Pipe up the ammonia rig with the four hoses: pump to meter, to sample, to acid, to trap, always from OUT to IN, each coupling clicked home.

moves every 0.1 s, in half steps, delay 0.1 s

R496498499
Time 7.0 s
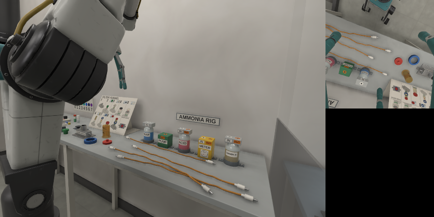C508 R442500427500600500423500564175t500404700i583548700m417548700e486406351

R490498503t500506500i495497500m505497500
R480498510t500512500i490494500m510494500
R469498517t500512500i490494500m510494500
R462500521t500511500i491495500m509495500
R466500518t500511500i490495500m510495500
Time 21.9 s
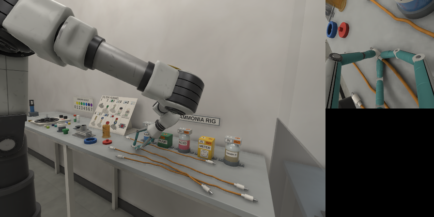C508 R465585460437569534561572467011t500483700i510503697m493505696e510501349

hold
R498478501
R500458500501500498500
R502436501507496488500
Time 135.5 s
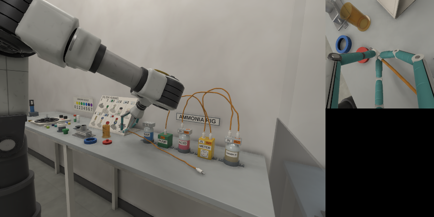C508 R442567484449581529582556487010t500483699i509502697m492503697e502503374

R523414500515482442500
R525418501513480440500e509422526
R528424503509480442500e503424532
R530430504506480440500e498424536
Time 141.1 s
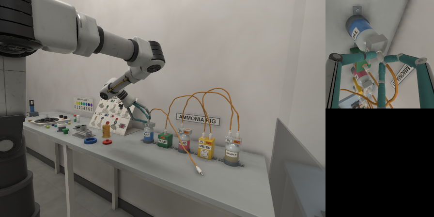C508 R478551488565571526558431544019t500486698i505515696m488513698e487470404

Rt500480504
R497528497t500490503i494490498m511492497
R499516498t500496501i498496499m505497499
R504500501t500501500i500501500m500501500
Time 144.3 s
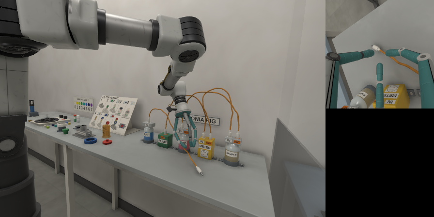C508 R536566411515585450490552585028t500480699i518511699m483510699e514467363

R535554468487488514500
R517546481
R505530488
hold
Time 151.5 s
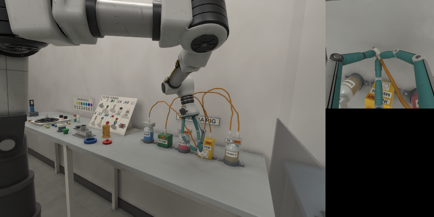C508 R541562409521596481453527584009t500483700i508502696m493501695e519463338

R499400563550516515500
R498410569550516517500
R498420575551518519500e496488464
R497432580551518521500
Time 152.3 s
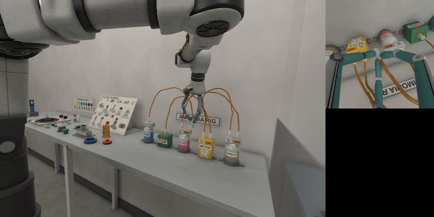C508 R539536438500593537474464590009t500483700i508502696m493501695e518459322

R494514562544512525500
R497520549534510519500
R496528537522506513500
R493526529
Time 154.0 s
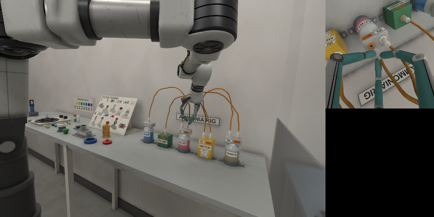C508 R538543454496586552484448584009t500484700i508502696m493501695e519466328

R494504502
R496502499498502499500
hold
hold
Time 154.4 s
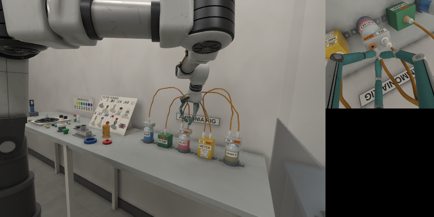C508 R538544454498588548484452586009t500484700i508502696m493501695e519465330

hold
R498498499
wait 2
R497498497
hold
R497500497
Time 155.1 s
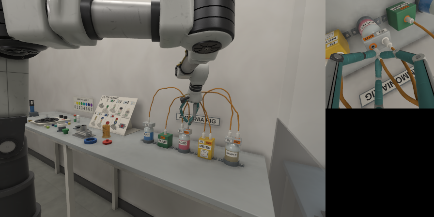C508 R538544454498588548484452586009t500484700i508502696m493501695e519465330

hold
R496502499
R496502501
R496504501
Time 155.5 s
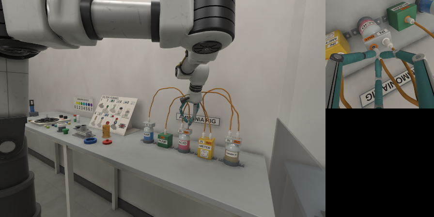C508 R538544454498588548484452586009t500484700i508502696m493501695e519465330

R499504502
R498508501
R496506499
hold
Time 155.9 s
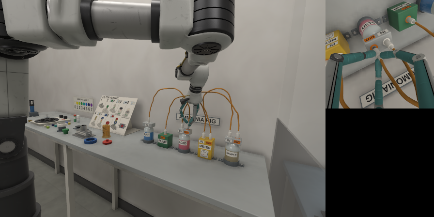C508 R538545454498588548484452586009t500484700i508502695m493501695e519466331

hold
hold
hold
R497510497
R498516494
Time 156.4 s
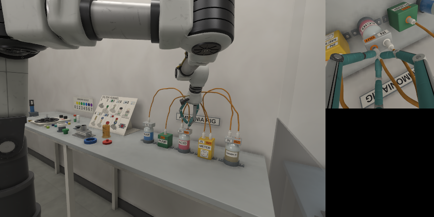C508 R538546454498588548484452586008t500484700i508503695m493501695e519466330

R498524492
R497530490t500497499
R497532490t500495498i485495494
R499536488t500493498i486494494
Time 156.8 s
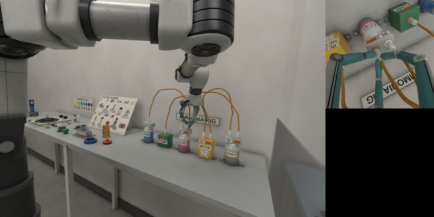C508 R538547453498587549483451586009t500484699i507505695m492502695e519467330

R499538490t500498500i486492495
R499540490t500502501i485492495m515495495
R497542490
R497536490
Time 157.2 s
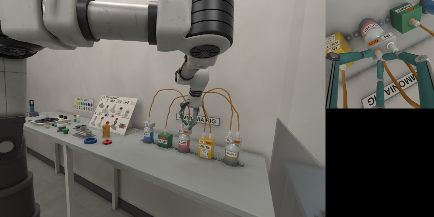C508 R538549453498587550483451585014t500481699i508509695m492506695e519468329

hold
hold
hold
R498518499i493494498m508496498e501498510
R497506503i499500500m500500501e501494510
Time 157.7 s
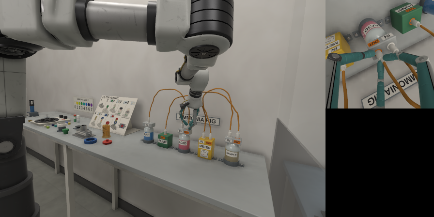C508 R538550453499586550483450585015t500482699i507510695m492508695e519469329

R495498505t500499500i501500500m499500500e500492508
R496492501t500498500i501501500m499501500e499492504
R495490489t500497500i501501500m498501500
R495488474t500496500i501501500m498502500
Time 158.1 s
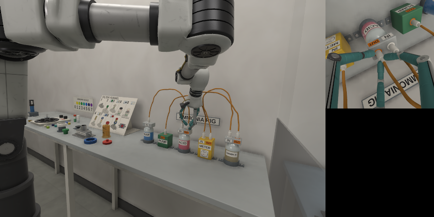C508 R538549453498587548484452586018t500481699i509511695m490508695e519468330

R493488452t500491500i511504502m490505502
R493480438t500488500i517505503m485507503
R487470423i516504503m485506503
R480462412i509502502
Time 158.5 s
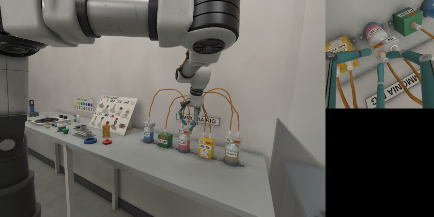C508 R538547445498588548484452586043t500469699i522515698m479514698e518466320

R471448402i504501501m495502501
R463440398m498501501
R460440409
R463446427
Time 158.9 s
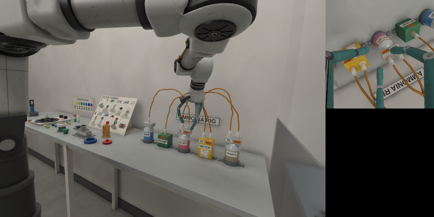C508 R534540430498588548484452586053t500467699i528517699m472517699e515465306

R469458448
R478468465
R484480480
Ri501500501
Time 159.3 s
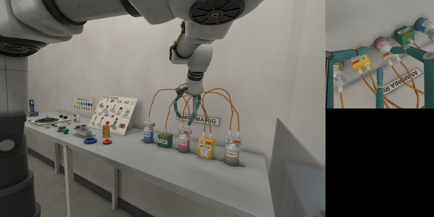C508 R529532419498588548484452586053t500467699i528517699m472517699e511464294

hold
hold
hold
hold
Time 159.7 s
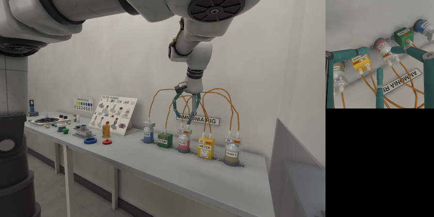C508 R528531418498588548484452586054t500467699i529517700m472517699e510464294

hold
hold
hold
hold
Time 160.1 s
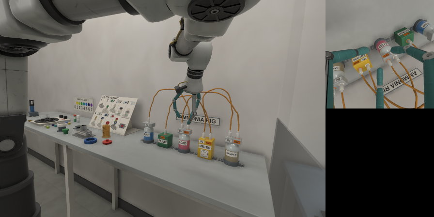C508 R528531418498588548484452586054t500467699i529517700m472517699e510464294

hold
hold
hold
hold
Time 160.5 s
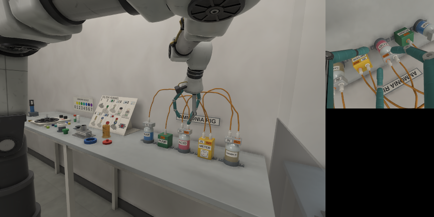C508 R528531418498588548484452586054t500467699i529517700m472517699e511464294

done
